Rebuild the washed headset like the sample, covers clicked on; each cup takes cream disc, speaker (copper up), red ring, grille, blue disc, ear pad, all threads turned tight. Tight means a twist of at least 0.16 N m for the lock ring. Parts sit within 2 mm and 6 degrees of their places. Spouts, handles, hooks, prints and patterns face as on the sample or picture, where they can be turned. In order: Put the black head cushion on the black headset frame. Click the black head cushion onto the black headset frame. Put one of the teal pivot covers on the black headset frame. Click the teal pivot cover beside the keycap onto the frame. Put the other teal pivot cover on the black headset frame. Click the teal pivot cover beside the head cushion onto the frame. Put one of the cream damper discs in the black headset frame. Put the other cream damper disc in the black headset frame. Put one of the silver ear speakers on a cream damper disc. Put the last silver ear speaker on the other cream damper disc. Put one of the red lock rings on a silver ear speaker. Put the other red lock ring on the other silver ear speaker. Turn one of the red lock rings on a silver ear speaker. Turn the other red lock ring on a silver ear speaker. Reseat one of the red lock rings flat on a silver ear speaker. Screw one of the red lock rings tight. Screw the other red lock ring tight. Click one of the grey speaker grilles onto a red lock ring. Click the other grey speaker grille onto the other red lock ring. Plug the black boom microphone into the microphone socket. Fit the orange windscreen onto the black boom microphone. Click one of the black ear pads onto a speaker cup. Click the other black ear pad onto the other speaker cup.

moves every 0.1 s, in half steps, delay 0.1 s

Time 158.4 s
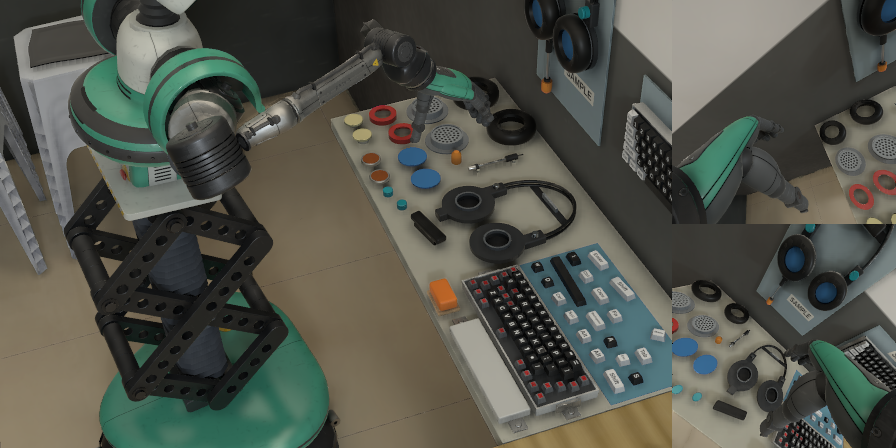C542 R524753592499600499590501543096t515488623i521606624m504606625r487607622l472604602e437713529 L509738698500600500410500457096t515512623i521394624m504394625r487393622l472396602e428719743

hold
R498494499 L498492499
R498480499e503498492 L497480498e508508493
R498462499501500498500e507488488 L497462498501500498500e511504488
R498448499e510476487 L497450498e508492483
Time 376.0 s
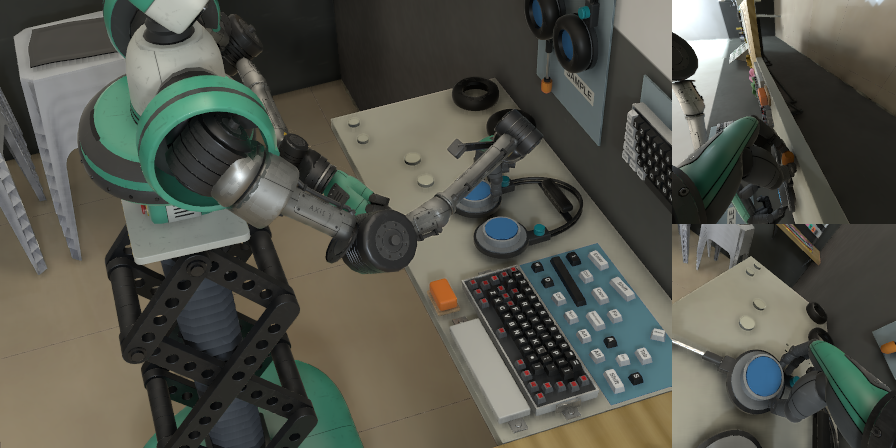C542 R545804610500600499483501599042t516518624i525575626m506575626r490540566l478539560e493759530 L498807595578558523471501596006t517468624i516440625m507455562r490458556l478458551e425763685

R500500500500500500500i499498499 Lt500501500i500499500r500501500
Rt501503500 Lt500502499i500498499
Ri499498499 Lt500502500i500498500r500499500
Lt499505500i499495500m500501504r500501502l500501503
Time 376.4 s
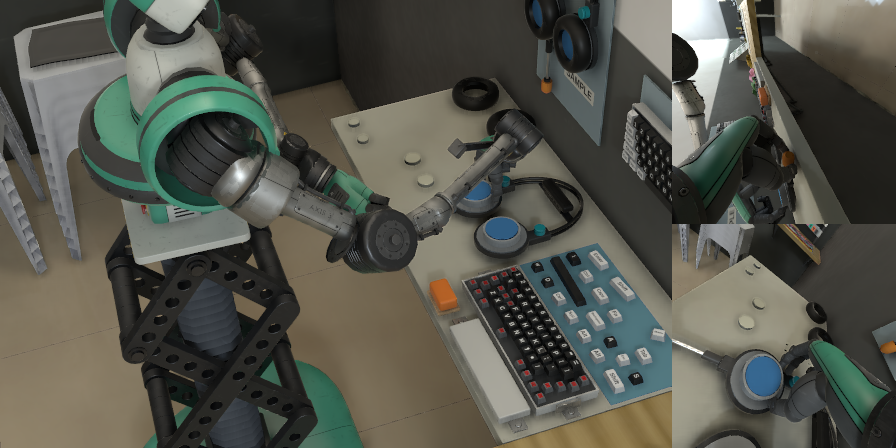C542 R546805610500600499483501599042t517518624i525575625m506575626r490540566l478539560e493759530 L498807595578558523471501596009t517470624i516437625m507455562r490459556l478458551e425763686

Rt500503500i499499500 Lt499504500m500502507r500501506
Lm499501509r500501504l501502506
Rt500503500 Lt499500500m500502504r500500503l500501503
Rt500503500 Lm500499504r500499504l500500503
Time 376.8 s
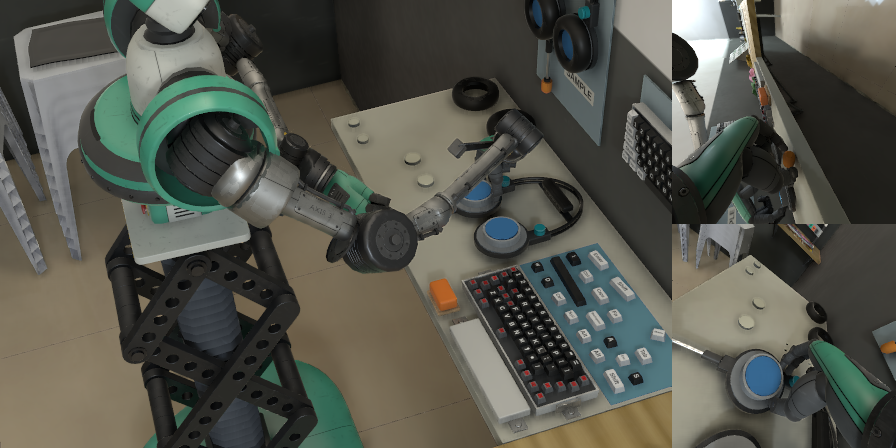C542 R546805610500600499483501599041t516518625i524575625m506575626r490540566l478539560e493759531 L498807595578558523471501596015t516475624i515433625m507457569r490460561l478459554e425763685

R500500500t499503500 Lm500500502l500500502
Lm499499503
Lr500500502
Ll501500501
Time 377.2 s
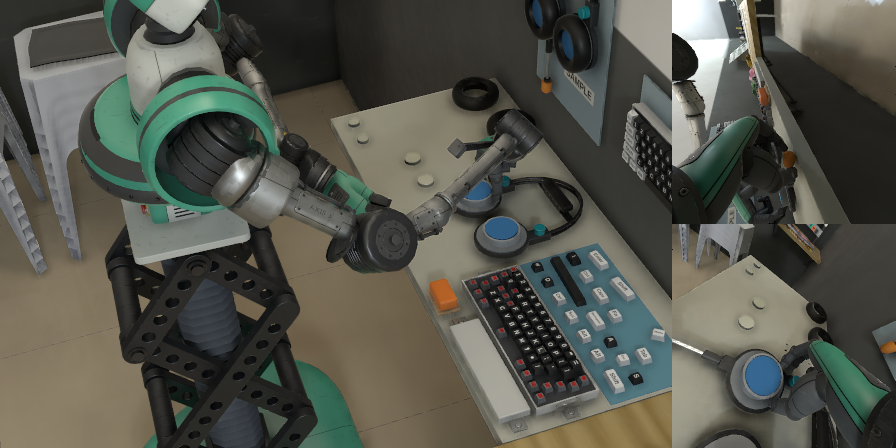C542 R546804610500600499483501599041t516519625i524575625m506575626r490540566l478539560e493759530 L498807595578558523471501596015t516474625i515432625m506457573r490459564l478460558e425763685

L497498500496500512500m500499501r500501501
Rt499502499 L492496497489498534500
L488492496483498552500t499494500i500505500l500501501e544464515
L485492494480498563500e551454516
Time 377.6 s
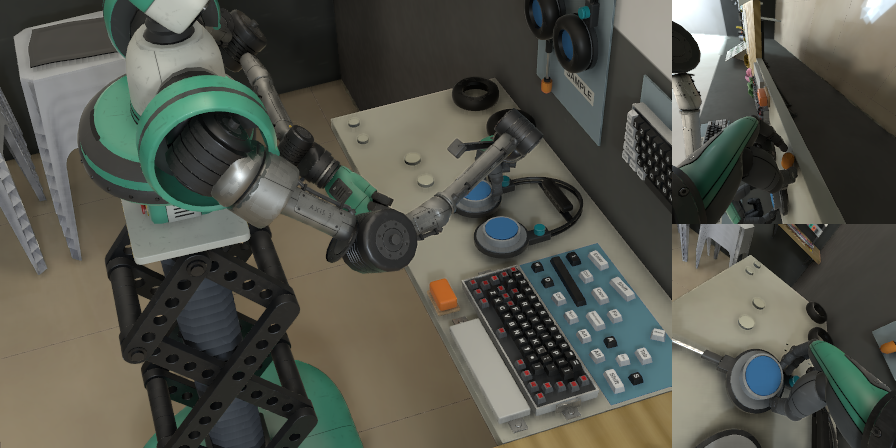C542 R546805610501600499483501599040t514520624i524575625m506575626r490540566l478539560e493759530 L496807594564574519470501595013t515473625i515433625m506457574r490460566l479460559e430759687

L484494495479500564500i500505500e549452515
L488492496481500561500t500495500i500505500
Rt501500500 L494494498485498546500t500495500i500505500
L500494500491498526500t500495500i500505500
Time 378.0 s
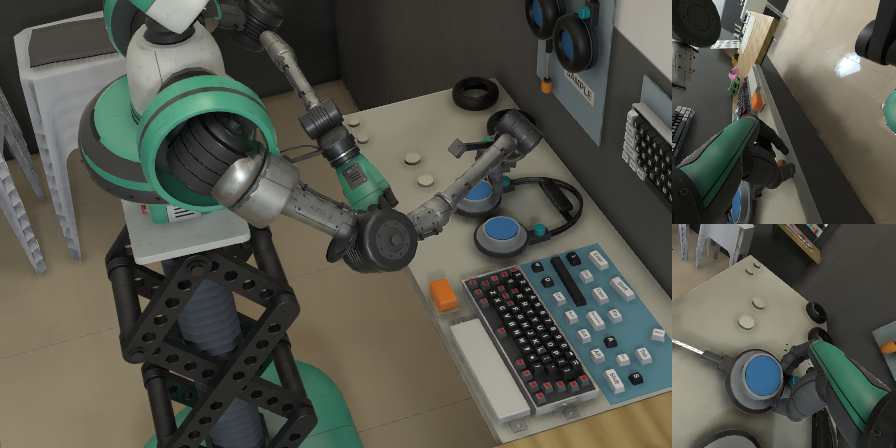C542 R546805610500600499483501599039t514520624i523574625m506575626r490540566l478539560e493760531 L492807593529595509470501595003t515466625i515440626m506456574r490460566l478461559e438751689

Rt501499500 L500498500497500510500t500495500i501506500
Ri500500501 L502498501t500495500i501506500
Lt500495500i501506500
Rt501499501i500501500 L500500500t500497499i500503499
